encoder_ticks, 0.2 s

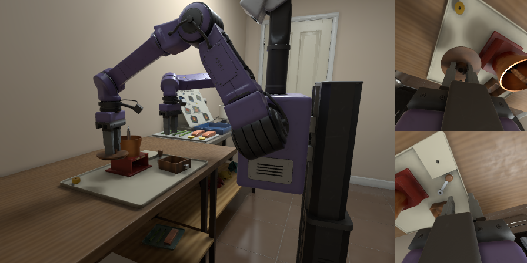R joints 127 42 64 102 84 102 -142, 490 -173 127, 0 0 -100, -30 -96 0, 35. L joints 153 -10 5 91 28 -72 33, 533 161 123, 1 0 -100, 14 -99 0, 27. Torso joints 669. Base. Camera 20 779 324, 33 -92 -18, -94 -34 1
3488,2530,2771,3209,3004,3210,428,35,3790,1931,2101,3081,2365,1228,2424,27,669,0,0,2048

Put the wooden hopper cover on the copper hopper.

3488,2530,2771,3208,3004,3210,428,35,3789,1926,2148,2939,2400,1058,2554,0,669,0,0,2048
